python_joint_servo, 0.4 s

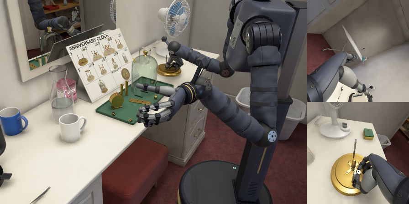R joints -2 7 12 110 -32 -104 121, 387 -448 34, 39 -21 -90, -67 -73 -12, 6, tips 17 31 107, 18 61 108, 6 43 67, -10 41 60, -22 40 55. L joints -10 24 33 130 -20 -52 138, 447 562 379, 97 20 12, 19 -98 10, 96, tips 15 12 123, 21 -106 124, 4 -106 125, -13 -107 122, -28 -104 102. Torso joints 728. Camera 373 1229 762, 5 -86 -51, -99 -9 5
right.servo_j([-0.042, 0.121, 0.211, 1.913, -0.554, -1.817, 2.120])
right.gripper.move(0.006)
right.move_thumb(0.017, 0.031, 0.107)
right.move_index(0.018, 0.061, 0.108)
right.move_middle(0.006, 0.043, 0.067)
right.move_ring(-0.010, 0.041, 0.060)
right.move_little(-0.022, 0.040, 0.055)
left.servo_j([-0.176, 0.426, 0.576, 2.272, -0.351, -0.916, 2.406])
left.gripper.move(0.096)
left.move_thumb(0.015, 0.012, 0.123)
left.move_index(0.021, -0.106, 0.124)
left.move_middle(0.004, -0.106, 0.125)
left.move_ring(-0.013, -0.107, 0.122)
left.move_little(-0.028, -0.104, 0.102)
torso.move(0.728)

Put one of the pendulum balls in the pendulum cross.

right.servo_j([-0.048, 0.118, 0.210, 1.927, -0.557, -1.824, 2.117])
right.gripper.move(0.008)
right.move_thumb(0.018, 0.030, 0.106)
right.move_index(0.018, 0.063, 0.107)
right.move_middle(0.006, 0.044, 0.069)
right.move_ring(-0.010, 0.041, 0.062)
right.move_little(-0.022, 0.040, 0.056)
